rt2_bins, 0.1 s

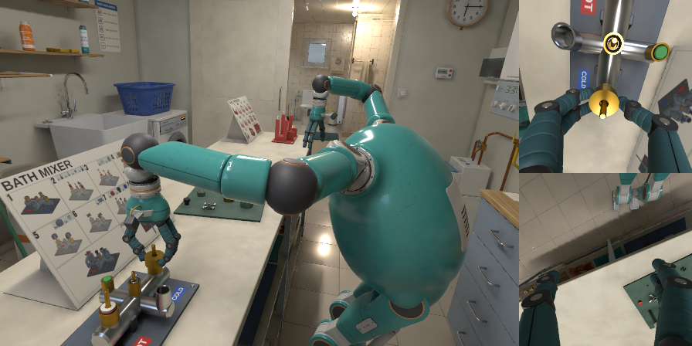R 345 -239 201, 0 -1 -100, 4 100 -1, 126, tips 0 -75 146, 12 74 147, -12 74 147. L 336 618 96, -3 -2 -100, 90 42 -4, 31, tips 0 24 145, 12 -24 146, -12 -24 146. Base. Camera -169 1000 501, 51 -80 -33, -84 -55 5

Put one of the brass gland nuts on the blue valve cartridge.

0 128 128 128 128 128 128 0 128 128 128 128 128 128 128 128 128 128 128 127 128 128 85 223 128 128 128 128 128 128 128 128 128 128 128 128
